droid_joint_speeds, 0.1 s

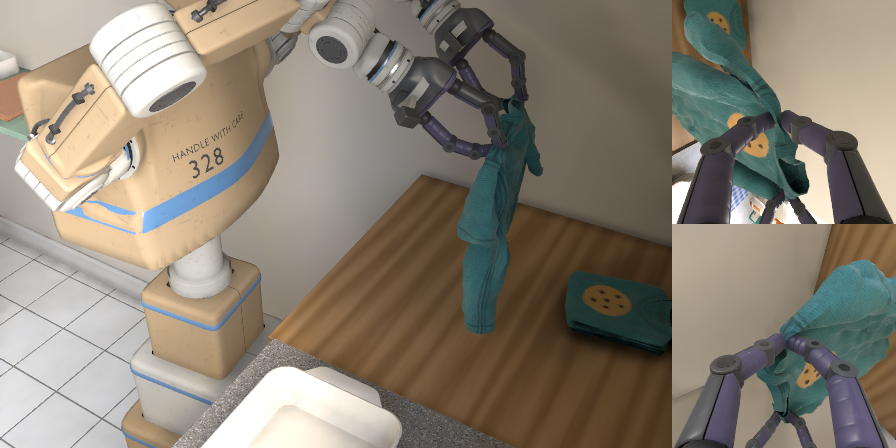R joints 136 13 -99 88 -66 -7 -16, 559 -61 1310, 80 22 -56, -57 0 -82, 0, tips 0 -6 147, 0 9 147. L joints 143 10 -109 90 -64 -2 -11, 557 93 1310, 81 -13 -57, 58 0 82, 0, tips 0 3 145, 0 -13 145. Torso joints 543. Base. Camera 693 -827 1720, -34 74 -58, 91 42 0

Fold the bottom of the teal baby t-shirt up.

[-0.02, -0.05, -0.02, -0.09, 0.02, 0.01, -0.04, 1.00, 0.000, 0.000, 0.000, 0.000, 0.000, 0.000, -0.03, 0.02, -0.02, -0.03, 0.03, 0.00, -0.04, 1.00, 0.000, 0.000, 0.000, 0.000, 0.000, 0.000, 0.000, -0.004, -0.005, 0.00]
